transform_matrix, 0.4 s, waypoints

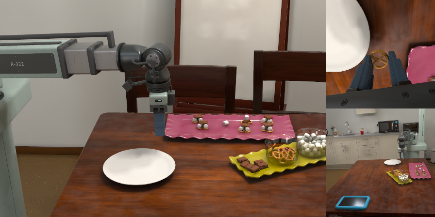R 654 -139 837, 0 0 -100, -8 100 0, 30. Camera 797 -1452 1470, -9 91 -40, 100 9 -3
matrix: -0.997 -0.080 0.003 0.654 -0.080 0.997 0.003 -0.139 -0.003 0.003 -1.000 0.837; gripper: 0.030

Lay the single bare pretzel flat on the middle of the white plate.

matrix: -0.997 0.073 0.003 0.618 0.073 0.997 -0.003 -0.231 -0.004 -0.002 -1.000 0.832; gripper: 0.029
